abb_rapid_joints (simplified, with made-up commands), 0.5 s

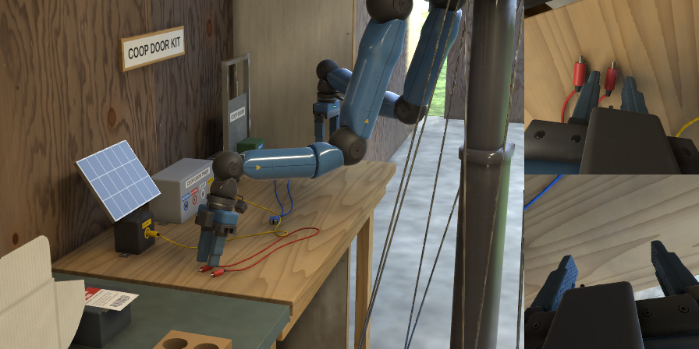R joints 8 11 102 0 -113 -8, 489 -272 122, 0 0 -100, 0 -100 0, 94. L joints 55 12 82 -6 -77 20, 344 632 28, 8 30 -95, 97 -26 0, 30. Torso joints 801. Base. Camera -685 2079 732, 50 -82 -27, -86 -52 -1
T_ROB_R: MoveAbsJ [7.8,11.0,101.9,0.0,-112.9,-7.8], v10, fine, tool0;
T_ROB_R: g_MoveTo 94.0;
T_ROB_L: MoveAbsJ [55.0,11.5,82.3,-6.2,-77.0,20.4], v10, fine, tool0;
T_ROB_L: g_MoveTo 29.7;
Set_torso [800.7];
Set_base [0.0,0.0,0.0];

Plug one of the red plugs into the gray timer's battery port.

T_ROB_L: MoveAbsJ [54.9,11.6,80.2,-6.5,-75.0,21.0], v30, fine, tool0;
T_ROB_L: g_MoveTo 0.0;
